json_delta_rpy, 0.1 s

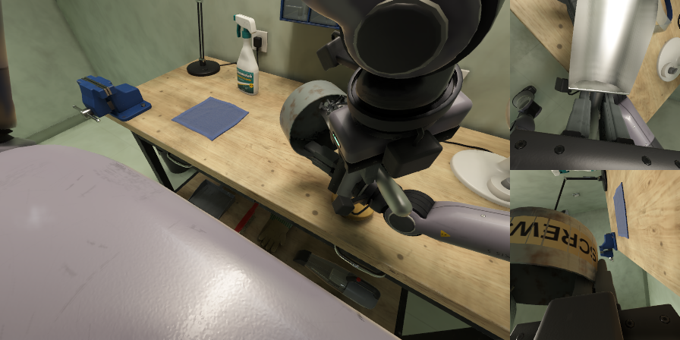R 473 126 133, 28 96 -2, 0 -2 -100, 8. L 369 10 240, 42 -18 -89, 59 -69 42, 17. Camera 124 44 443, 56 37 -74, 55 -83 0

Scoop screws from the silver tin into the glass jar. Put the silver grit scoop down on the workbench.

{"right": {"grip": 0.00}, "left": {"grip": 0.00}}
